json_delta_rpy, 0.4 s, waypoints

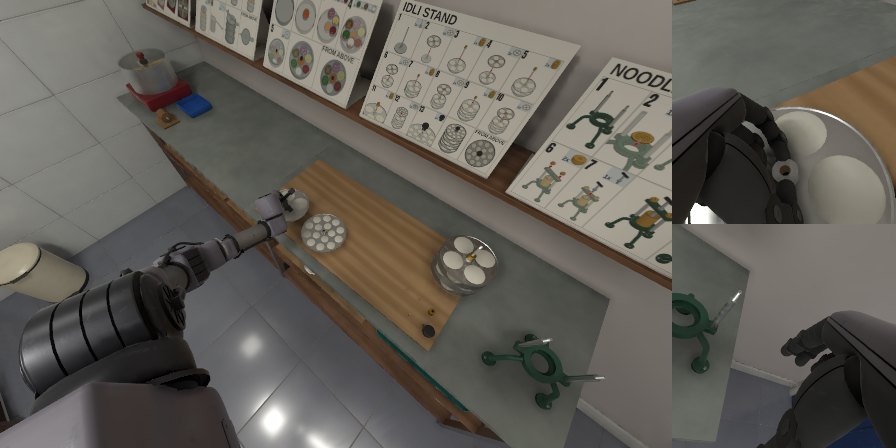R 523 -317 283, 0 -12 -99, 99 -11 1, 96, tips 15 -12 123, 26 105 124, 5 106 125, -16 106 122, -40 102 103. L 387 693 23, 46 -1 -89, 11 -99 7, 7, tips 15 -29 107, 22 -59 110, 5 -44 68, -11 -40 60, -27 -38 55. Base. Head 56 57. Camera 199 59 850, 30 46 -84, 83 -55 0

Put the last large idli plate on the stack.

{"right": {"position": {"x": -0.8, "y": -0.1, "z": 0.0}, "thumb": {"thumb_x": 0.0, "thumb_y": 0.1, "thumb_z": 0.0}}, "left": {"position": {"x": -0.6, "y": -0.7, "z": 22.8}, "rotation": {"roll": 0.1, "pitch": -0.2, "yaw": -0.8}, "grip": 0.00, "thumb": {"thumb_x": 0.9, "thumb_y": -6.1, "thumb_z": -1.9}, "index": {"index_x": -0.8, "index_y": 6.9, "index_z": -3.8}, "middle": {"middle_x": 0.0, "middle_y": 0.0, "middle_z": -3.9}, "ring": {"ring_x": -0.1, "ring_y": -1.8, "ring_z": -3.3}, "little": {"little_x": 0.0, "little_y": -1.1, "little_z": -3.0}}, "base": {"forward": 0.1, "left": -0.4, "turn_left": 0.0}}
